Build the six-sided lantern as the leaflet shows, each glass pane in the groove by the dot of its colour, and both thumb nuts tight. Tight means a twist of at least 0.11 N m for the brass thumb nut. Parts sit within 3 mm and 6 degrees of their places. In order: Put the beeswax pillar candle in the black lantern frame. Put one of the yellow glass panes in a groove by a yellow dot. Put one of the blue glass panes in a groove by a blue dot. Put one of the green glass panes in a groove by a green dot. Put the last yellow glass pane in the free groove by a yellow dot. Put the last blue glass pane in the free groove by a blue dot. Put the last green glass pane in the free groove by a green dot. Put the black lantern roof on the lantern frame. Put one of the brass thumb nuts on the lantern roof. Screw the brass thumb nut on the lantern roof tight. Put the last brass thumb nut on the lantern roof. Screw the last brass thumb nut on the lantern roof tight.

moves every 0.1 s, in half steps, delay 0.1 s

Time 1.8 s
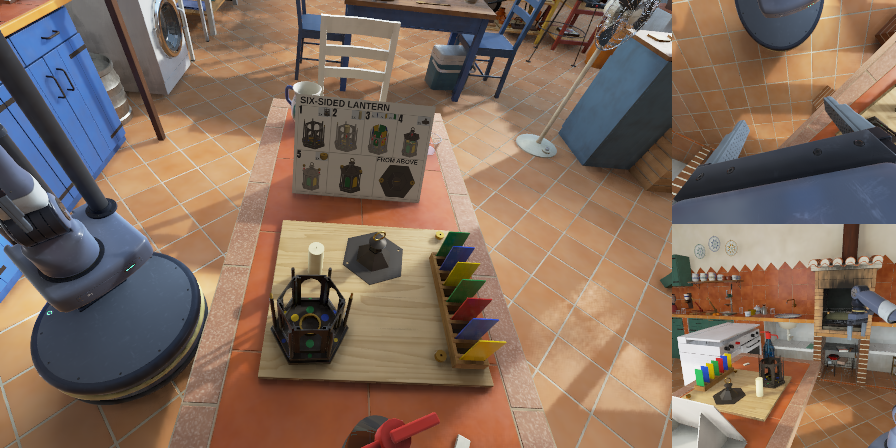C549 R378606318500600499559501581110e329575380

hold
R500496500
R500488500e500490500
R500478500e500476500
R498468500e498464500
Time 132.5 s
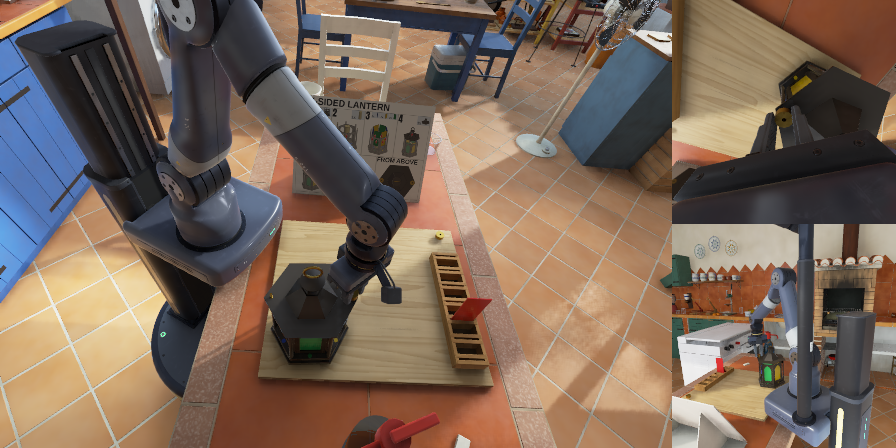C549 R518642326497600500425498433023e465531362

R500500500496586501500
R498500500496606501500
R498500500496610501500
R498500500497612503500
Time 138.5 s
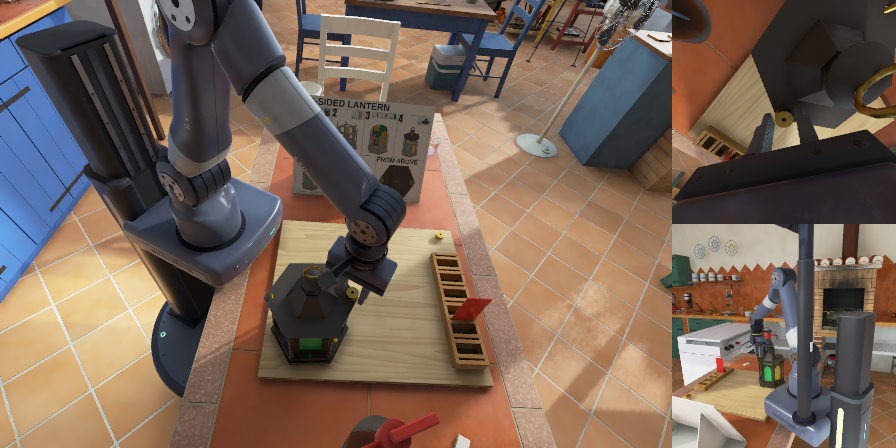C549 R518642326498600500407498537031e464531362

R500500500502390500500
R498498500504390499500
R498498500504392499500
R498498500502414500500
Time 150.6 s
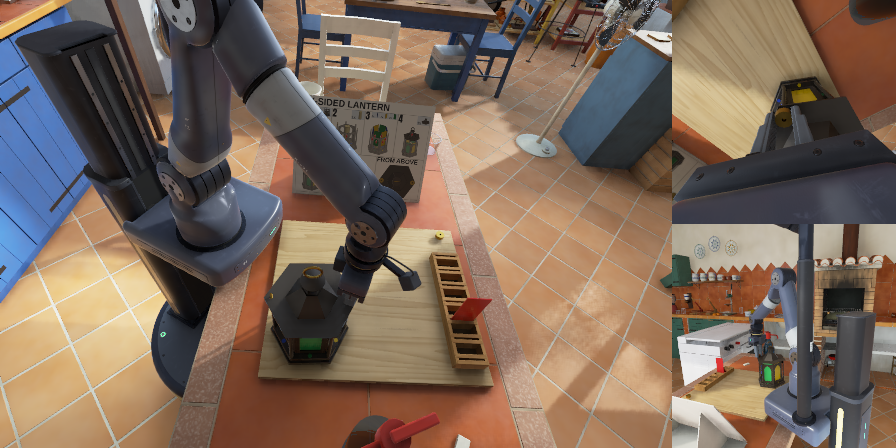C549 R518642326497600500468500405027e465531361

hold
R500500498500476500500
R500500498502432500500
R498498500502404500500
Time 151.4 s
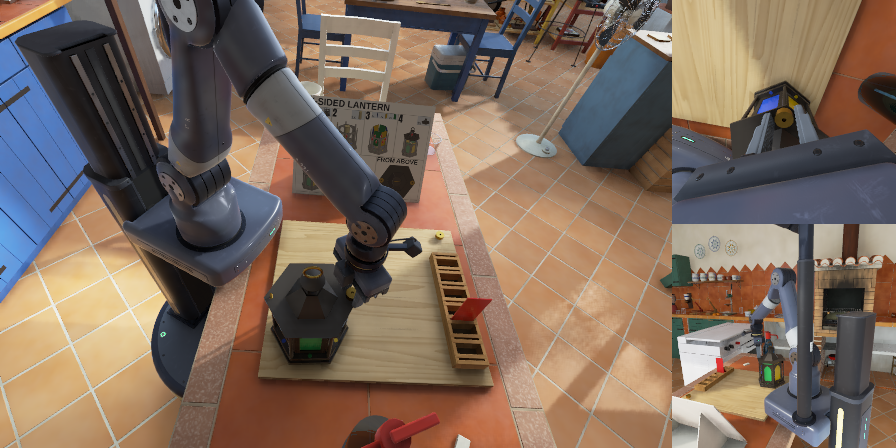C549 R518643326497600500557502418031e465531361

R498498500504394499500
R498500500502394500500
R498500500502394500500
R498498499504392499500
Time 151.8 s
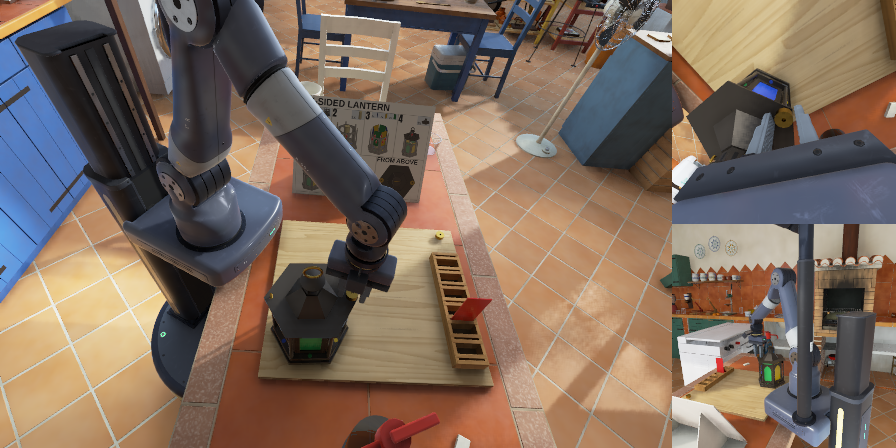C549 R518643326497600500599503484031e465531361

R498498499504392499500
R500500500504392499500
R500500500504394499500
R498500500502392500500
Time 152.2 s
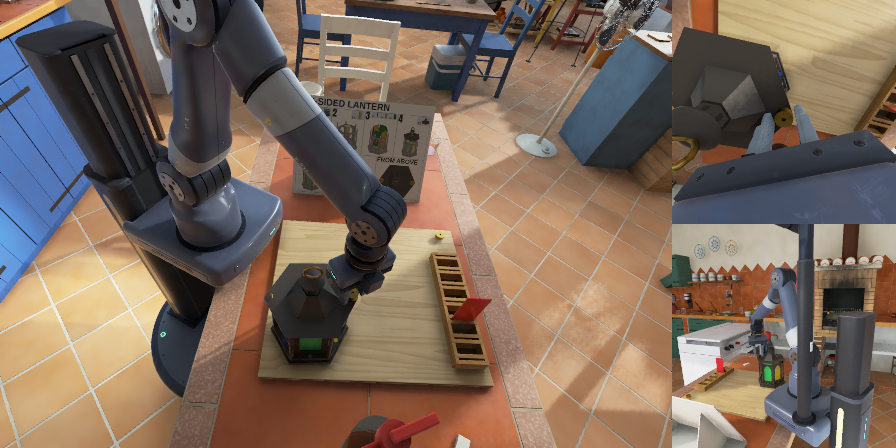C549 R518643326497600500580502560031e465531361

R498498500502392500500
R498498500504394499500
R500500498504396499500
R500500498502394500500
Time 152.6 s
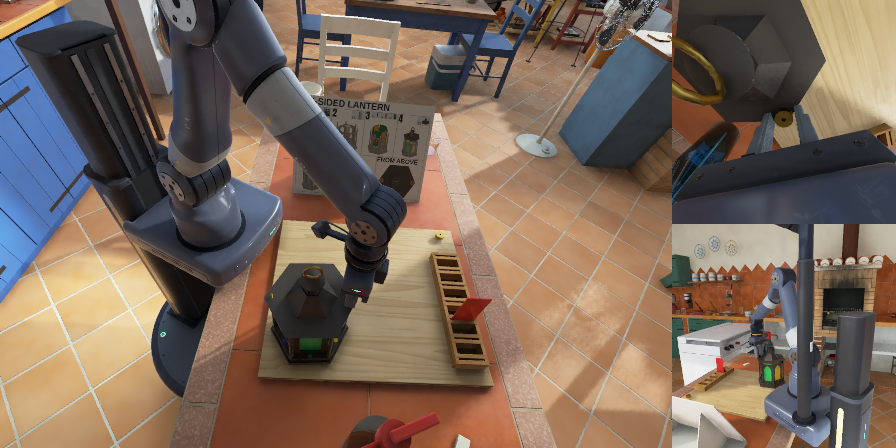C549 R518643326497600500512500599031e465531362

R500500500502392500500
R498498500504392499500
R498498500504394499500
R498498500502392500500
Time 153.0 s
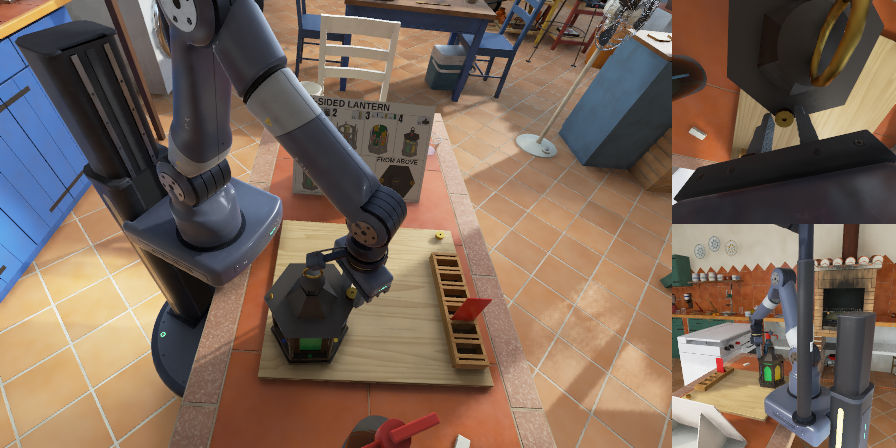C549 R518643326497600500437498577031e465531361

R498500500502392500500
R498500500504392499500
R500500500504392499500
R500498500502418500500
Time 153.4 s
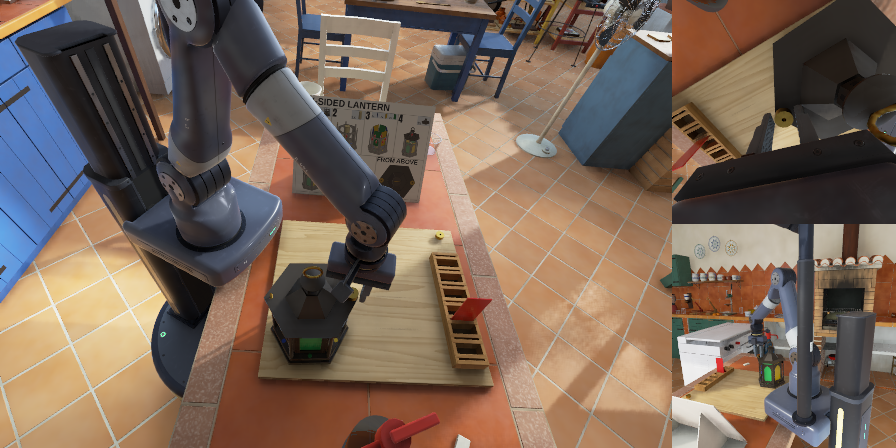C549 R518643326497600500400497507031e465531361

R498498500500460500500
hold
hold
R500500498
R500500498500500500469
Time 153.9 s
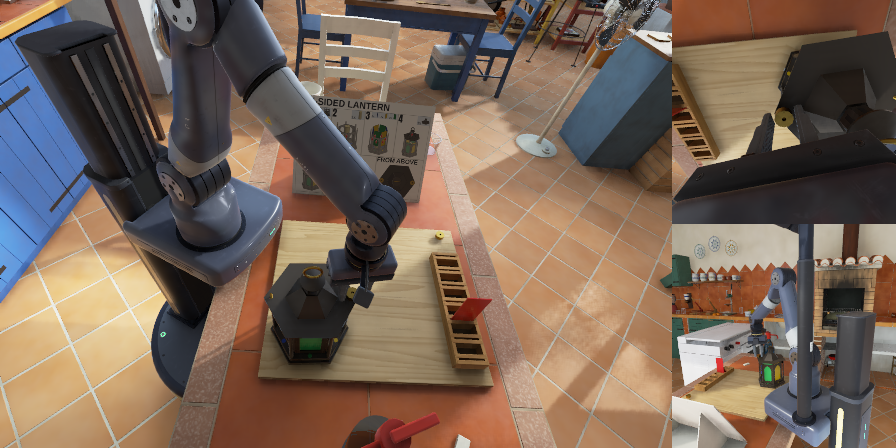C549 R518642326497600500402497479031e465531362

hold
hold
hold
R498500500500524500500
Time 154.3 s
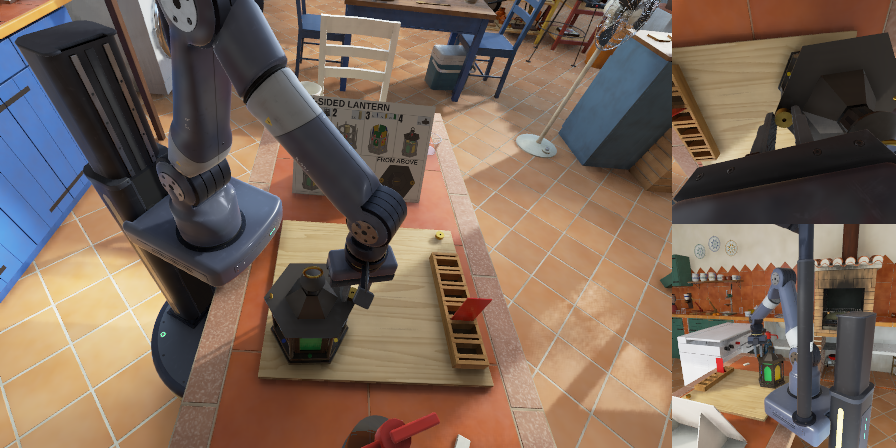C549 R518643326497600500402497479023e465531361

R498500500498564499500
R498500500498594500500
R498500500498602500500
R500498500496602501500
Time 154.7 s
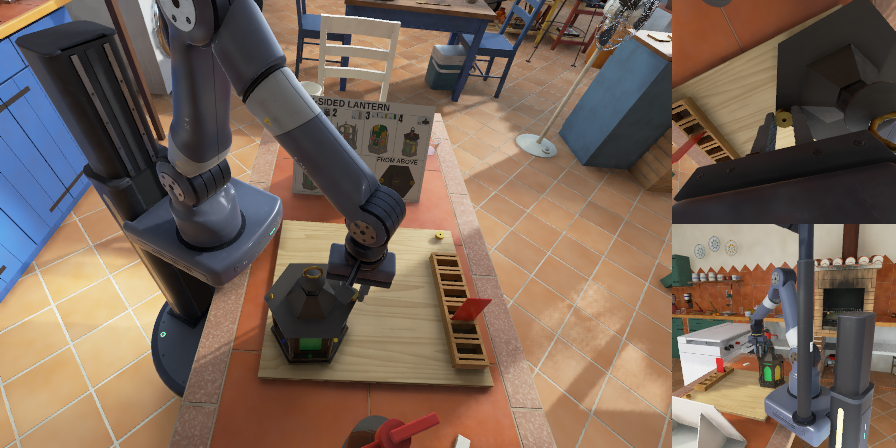C549 R518643326498600500402498520023e465531361

R500498500496600501500
R500498500498600500500
R500498500498602500500
R500498500496602501500
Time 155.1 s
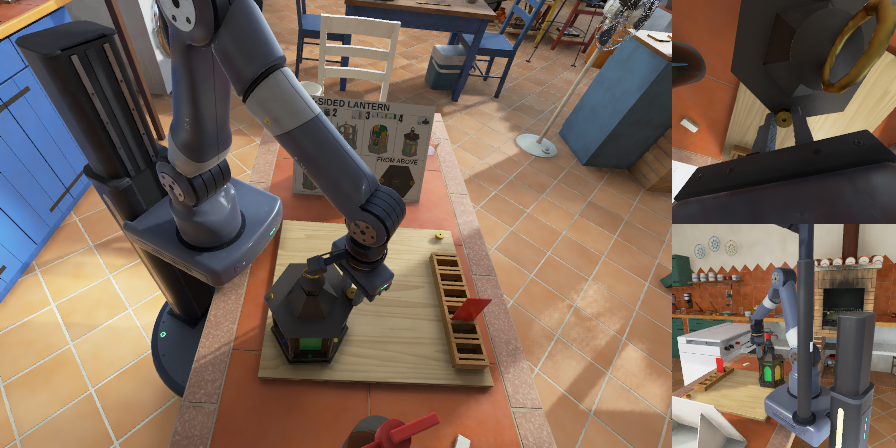C549 R518643326497600500443499582023e465531362

R500498500496600501500
R500498500496602501500
R500498500496602501500
R500498500496602501500
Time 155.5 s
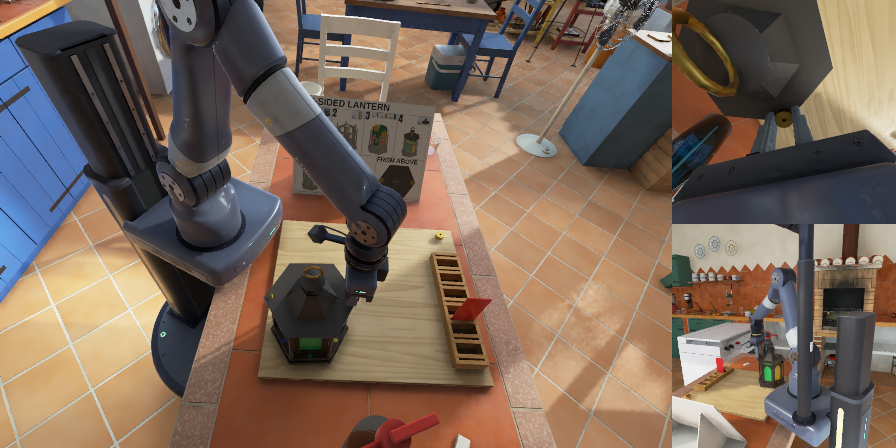C549 R518643326497600500516501599023e465531361

R500498498496602499500
R500498498496602499500
R500498498496602501500
R500498498496602501500
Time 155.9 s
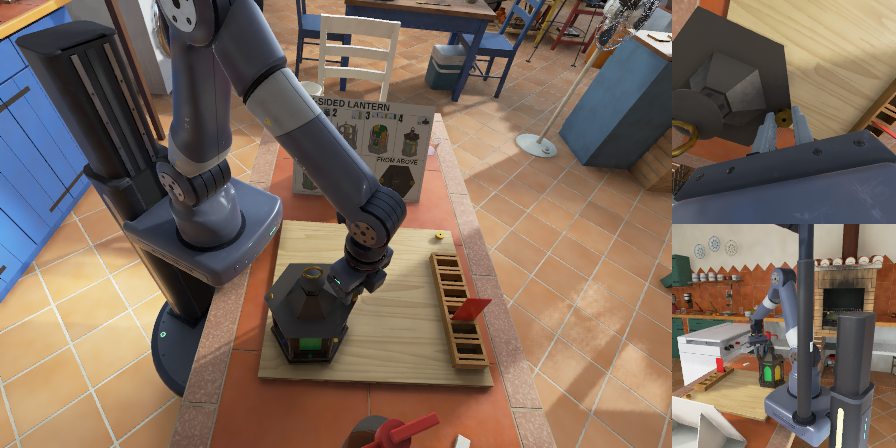C549 R518643327497600501580502559023e465531361

R500498498494602501500
R500498498495602503500
R500498498497604503500
R500498498496604501500
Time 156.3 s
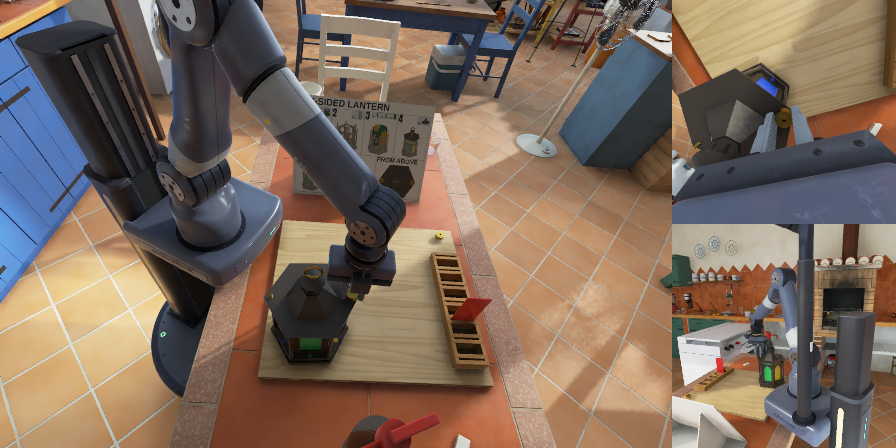C549 R518643327497600500599503487023e465531361

R498498499496602501500
R498498500496602501500
R500498500498604500500
R500500500499582502500
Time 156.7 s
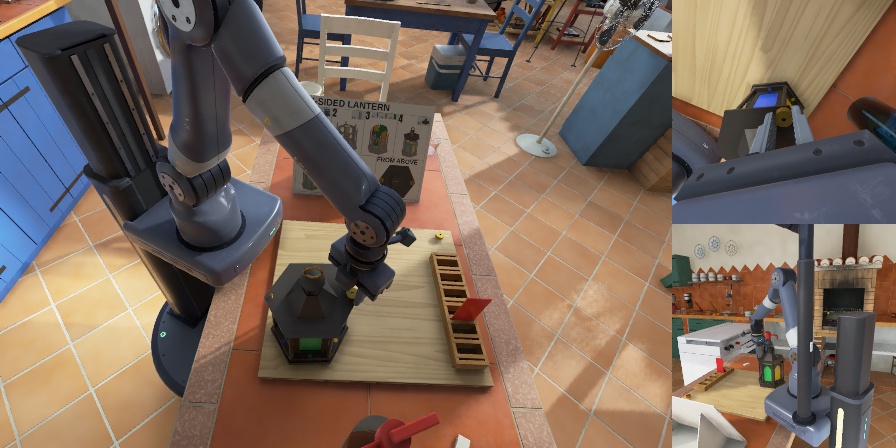C549 R518643326498600500563501422025e465531362

R498500500500540502500
hold
hold
R498500499500502500500
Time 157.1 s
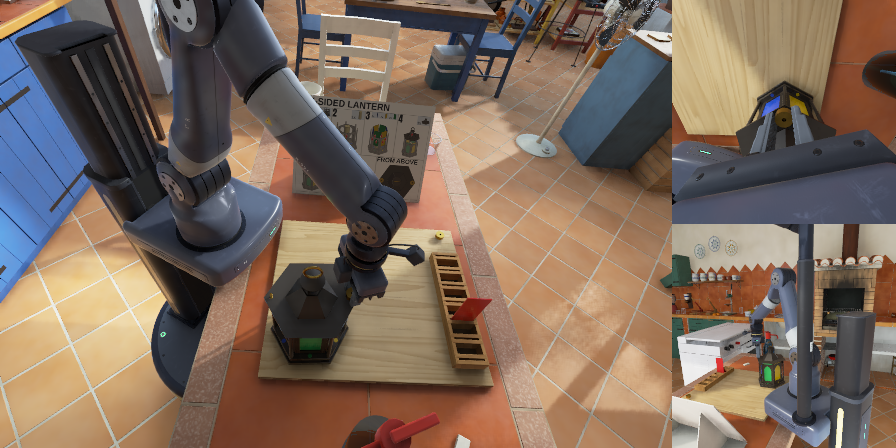C549 R518643326497600500531501405024e465531361

hold
R498500499500514500500
R498500499498536500500
R498500500498538500500
R500500500500520500500
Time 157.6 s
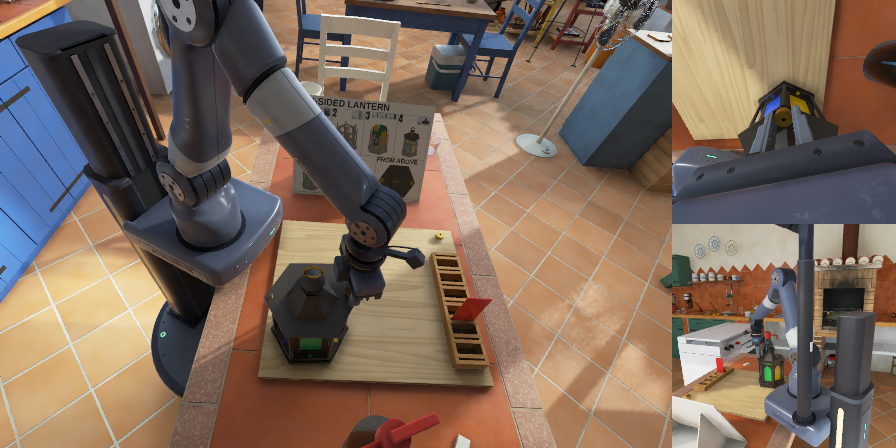C549 R518643326497600500518501402024e465531361

hold
hold
R500500500500500500514
R500500500500500500512
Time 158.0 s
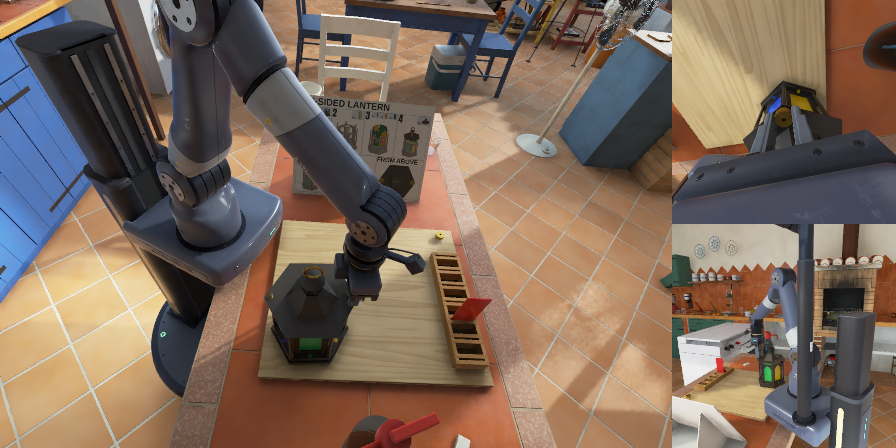C549 R518643326497600500510500400024e465531361

hold
hold
R498496500
R498478500
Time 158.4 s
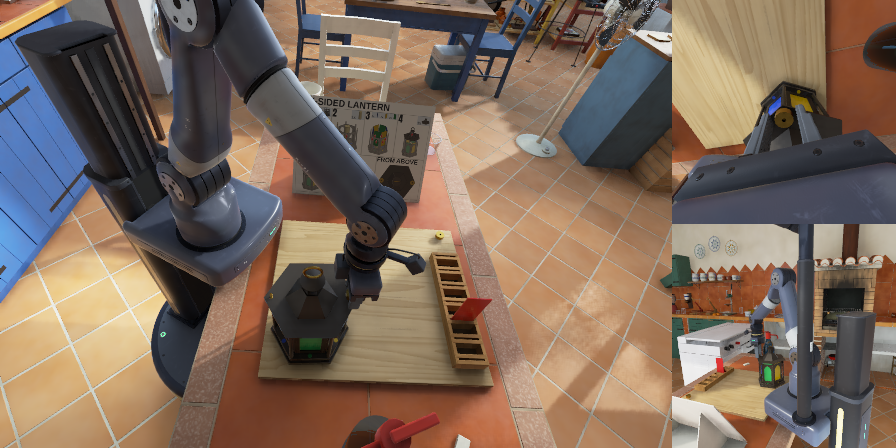C549 R518643326497600500510500400036e465531361

R500460502500498500500
R514452513500488500500
R528460528500478500500
R536484538500470500500
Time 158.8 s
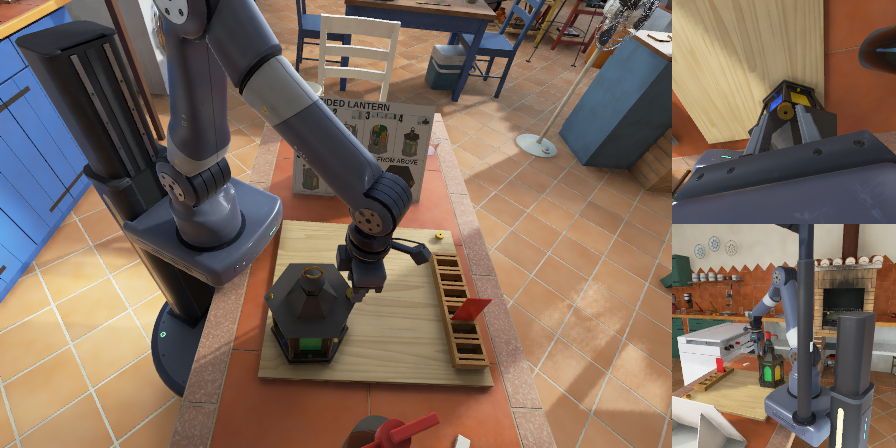C549 R520636328497600500513500401036e462529364

R540508544502466500500
R542520545501464498500
R544520545500464498500
R542520545500464500500
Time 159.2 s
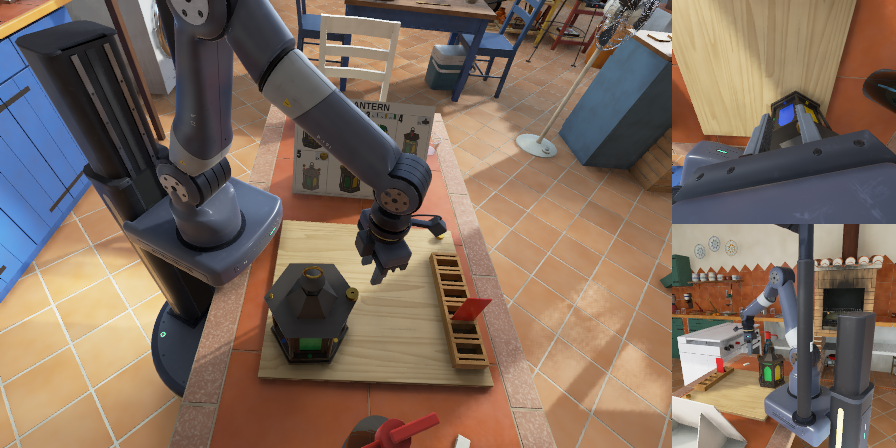C549 R528636336498600499537500407036e466530366

R542522545502464500500
R542522545501464498500
R542520545501464498500
R542520545501464498500
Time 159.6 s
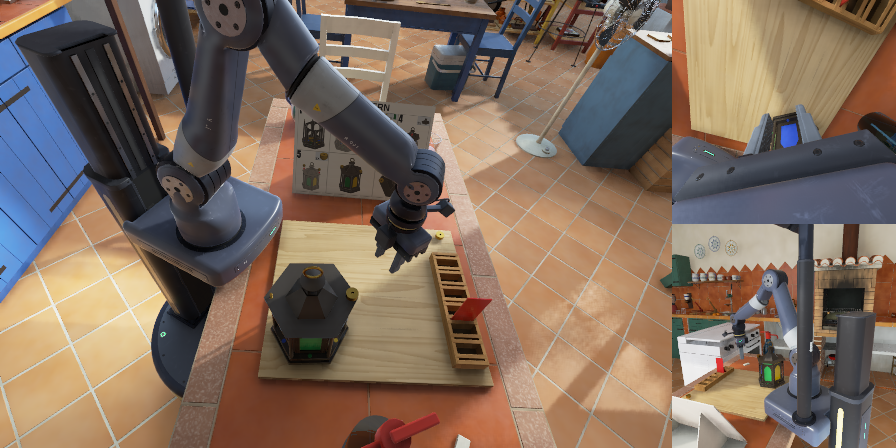C549 R538640346498600499561500421036e474533368

R542522545502464500500
R542520545500464500500
R542520545500464498500
R542520543501464498500
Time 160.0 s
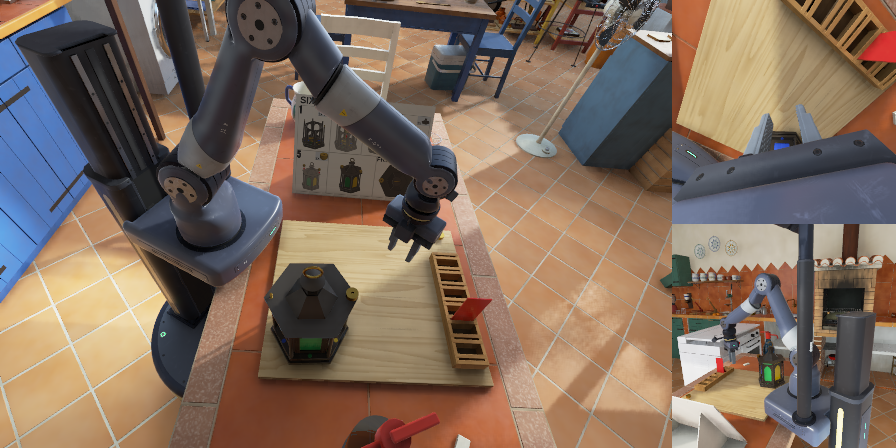C549 R548645356498600499580501440036e482537371

R542520543502464500500
R542520545502464500500
R542520545501466498500
R542520543501466498500
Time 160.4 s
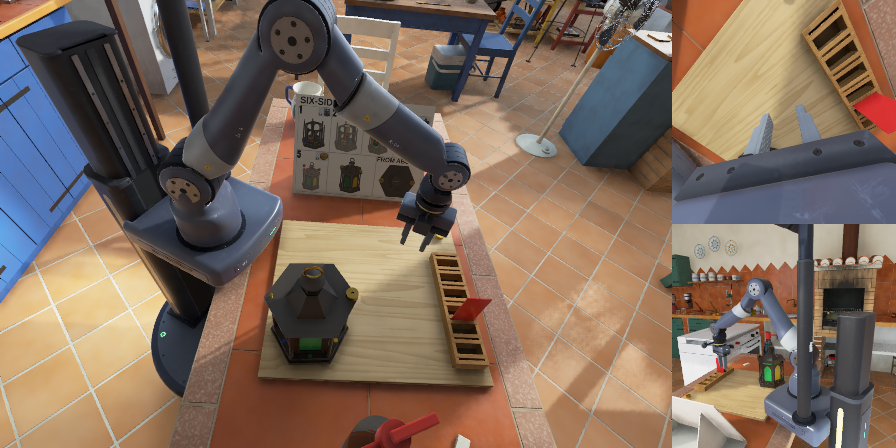C549 R558650366499600499594501465036e490542374

R540520546502464500500
R540522546502464500500
R542522543500464498500
R542520545500464498500
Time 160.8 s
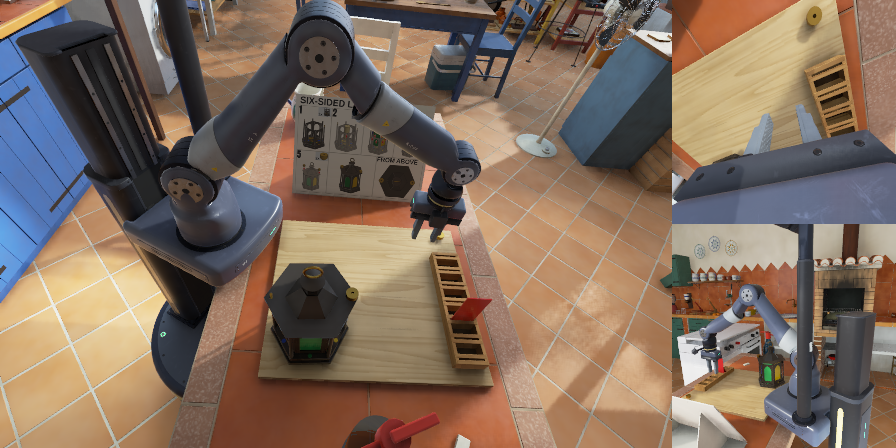C549 R567655376499600499600501491036e498549378

R542518545502466500500
R542520543502464500500
R542522543502464500500
R540520544502464500500
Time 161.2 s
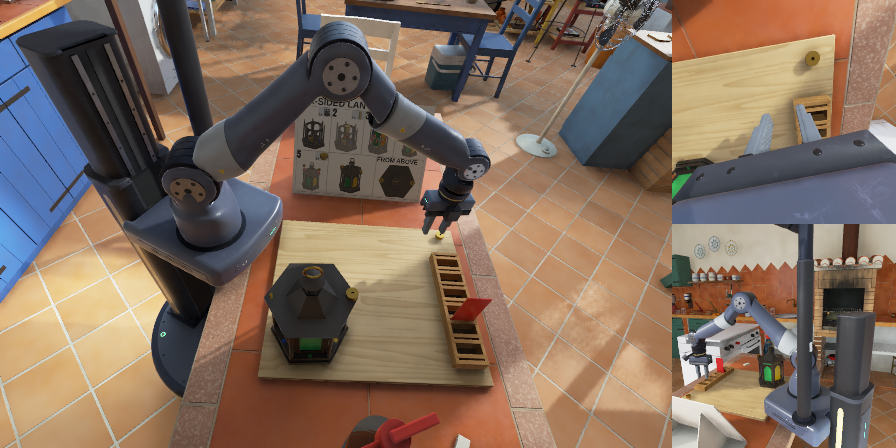C549 R578659386499600499598501518036e506557383

R542520545501464498500
R542520545501464498500
R539522542500466500500
R523528527500478500500
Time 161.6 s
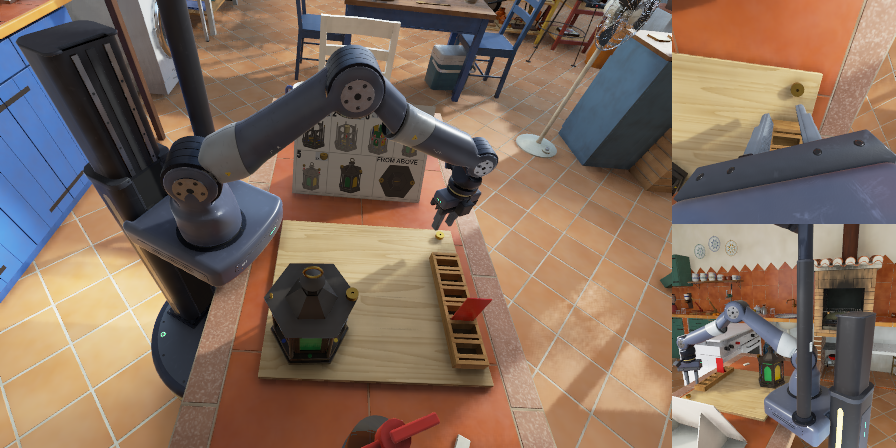C549 R587664395500600500590500544036e512567388

R509532512
R501522504501498498500
R500512500
hold
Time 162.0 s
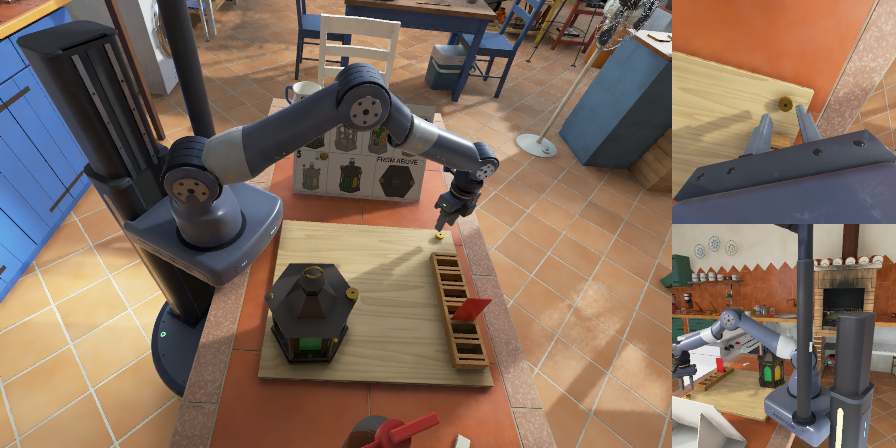C549 R591670399500600500585500553036e516574391

R498500499500500500500
hold
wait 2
R498510499
R500522498
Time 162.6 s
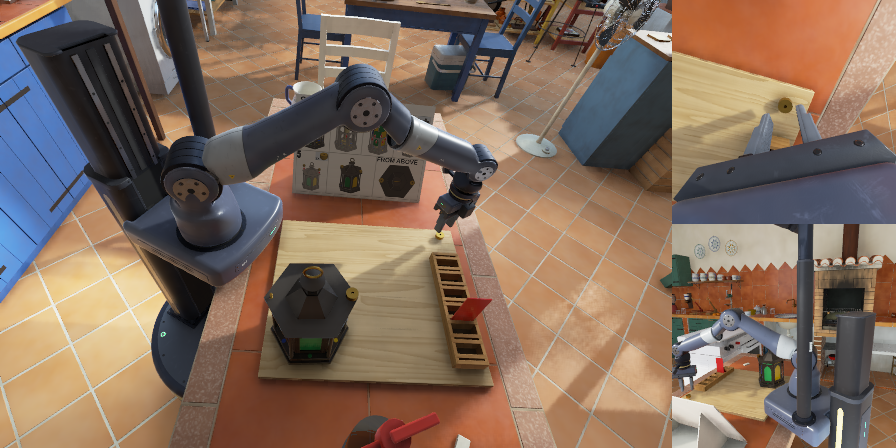C549 R591671399500600500585500553036e516574391

R500532498
R500534500
R500534500
R500528500
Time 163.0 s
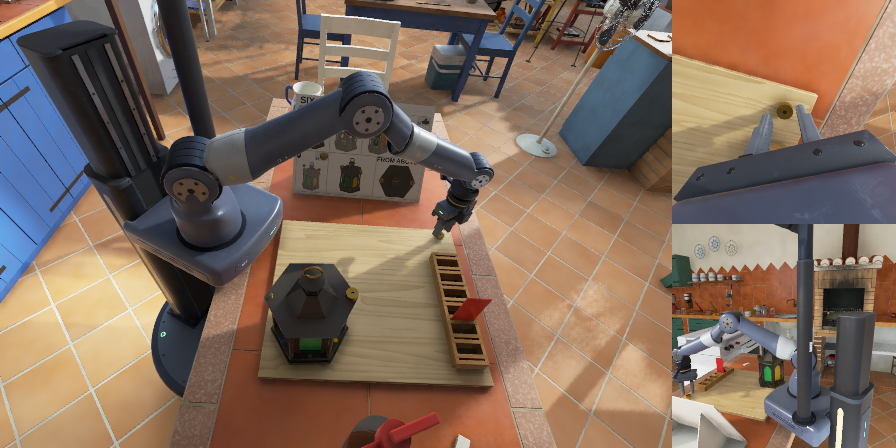C549 R591678399500600500585500553036e518578391

R498516499
hold
hold
hold
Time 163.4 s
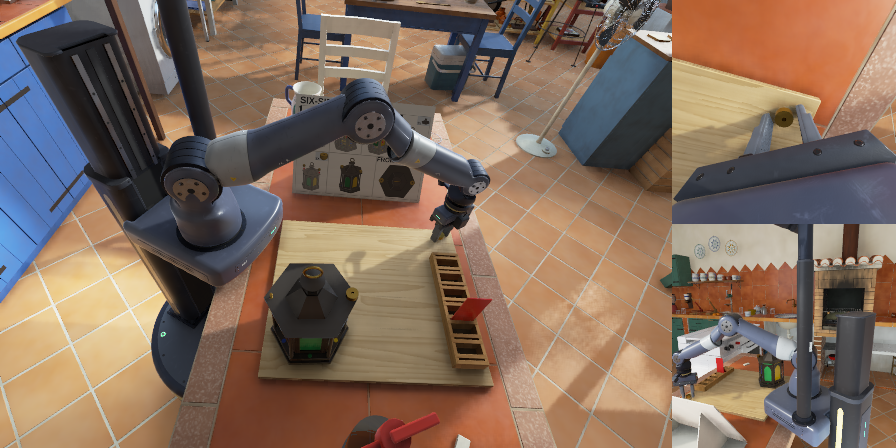C549 R592682399500600500585500553036e519581391

R498498499500498498464
hold
R498496500500500500500
hold
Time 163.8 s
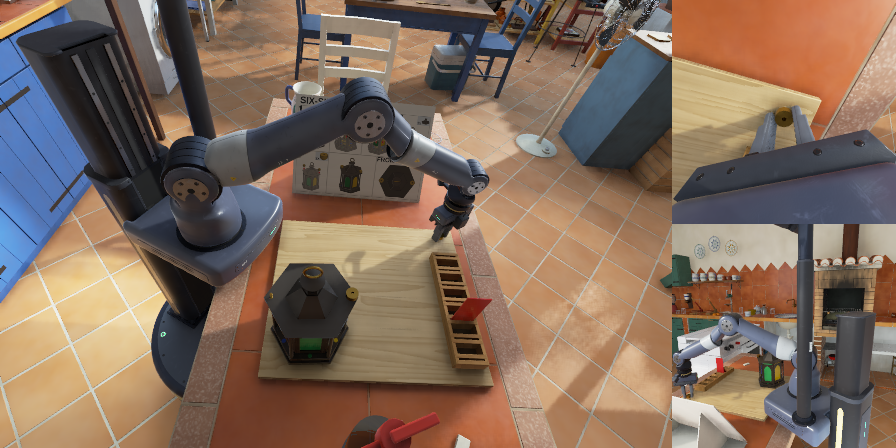C549 R591682399500600500584500554024e519580391

R498496500
R498484499
R498470499
R498454499
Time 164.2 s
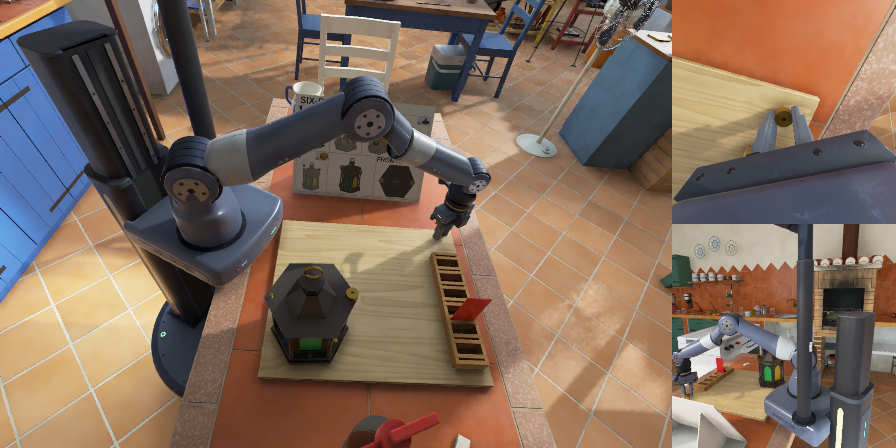C549 R592680399500600500584500554023e519580391

R498444500
R498448500
R498462499
R498478499
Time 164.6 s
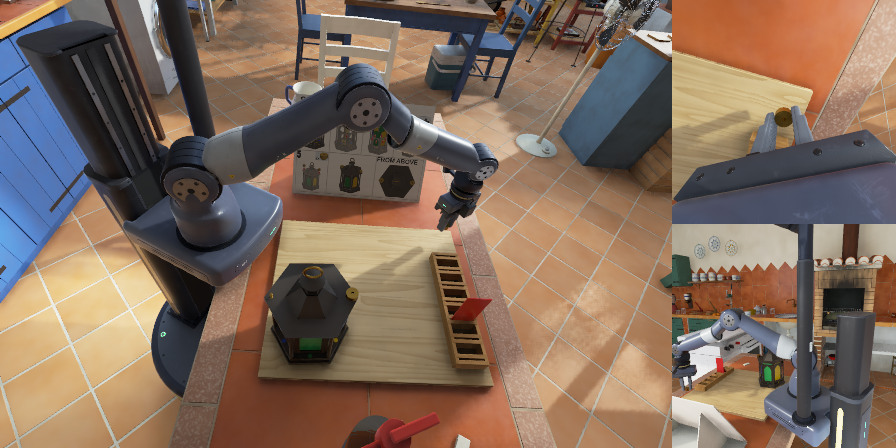C549 R591670399500600500584500554023e516574391

hold
hold
hold
R496474499
R493446496500496500500
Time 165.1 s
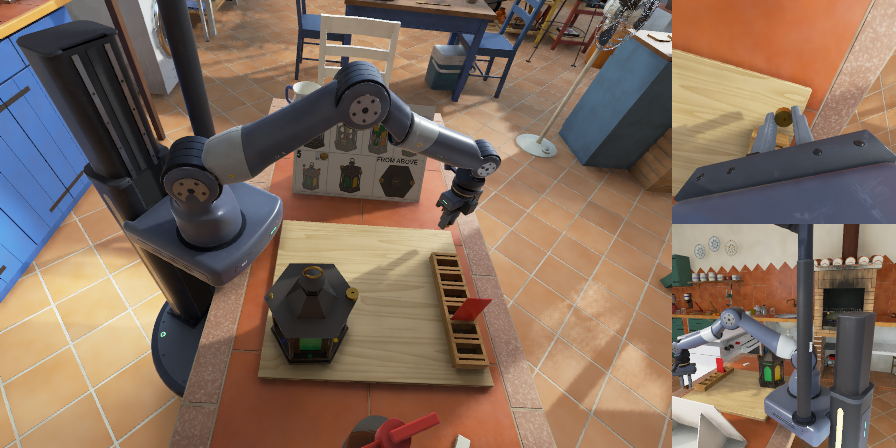C549 R592668399500600500584500554023e516573390

R483422488500490500500
R470414479500482500500
R453414468500474500500
R443432462500468500500
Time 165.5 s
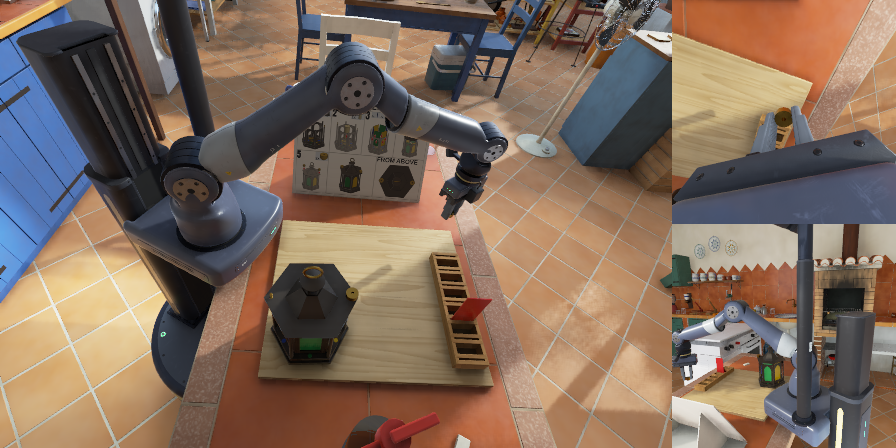C549 R588653397500600500580500560023e510563389

R440452459500464500500
R438466458500464502500
R438472458500464502500
R440474459500464500500
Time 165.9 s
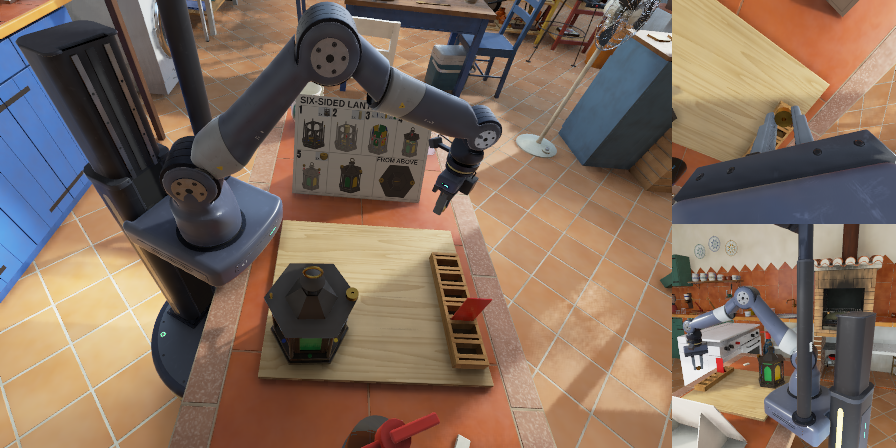C549 R575642389500600500562500579023e498549384

R440474459500464500500
R438474456500464500500
R438476458500466500500
R438476458500464500500
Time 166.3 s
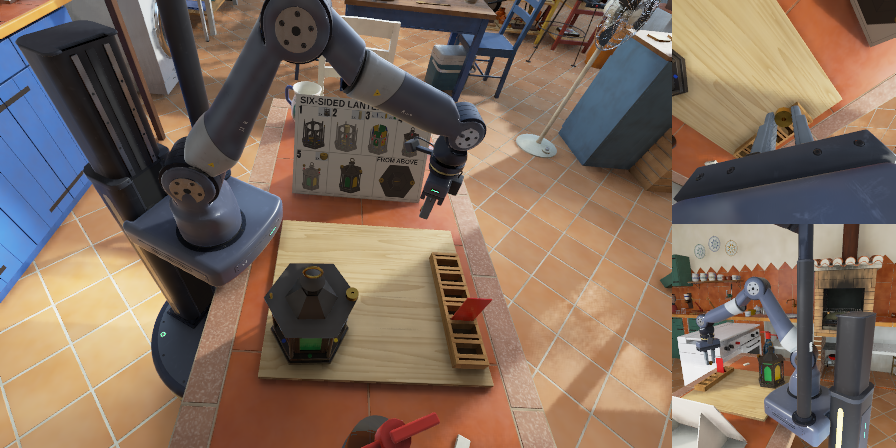C549 R562637380501600500538500592023e487540380

R438474458500464500500
R438474458500464500500
R440476459498464500500
R439476460498464500500
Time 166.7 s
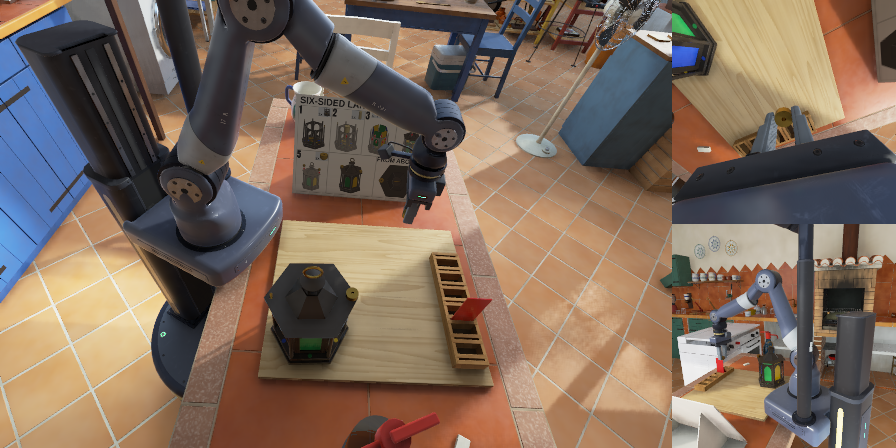C549 R549632371501600501512499599023e475533377

R439476460500464500500
R438474456500464500500
R440474457500464502500
R440476457500464502500
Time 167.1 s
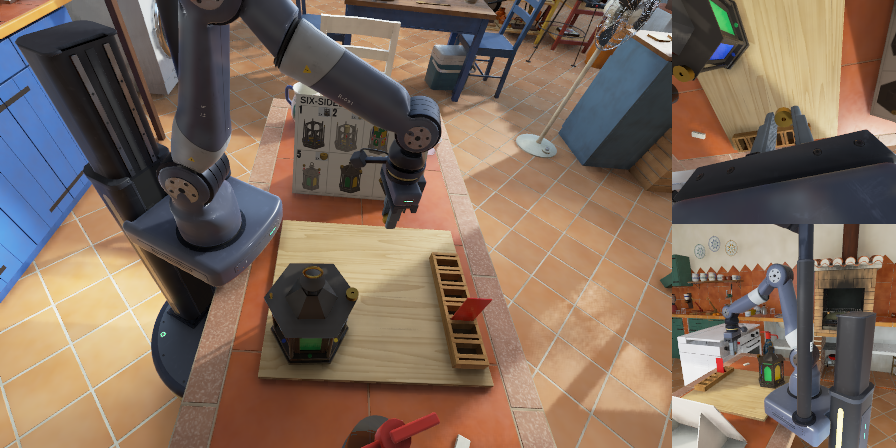C549 R536627362501600500485500599023e462528375

R438476458500462500500
R439476460500464500500
R439476460498464500500
R440476459498464500500
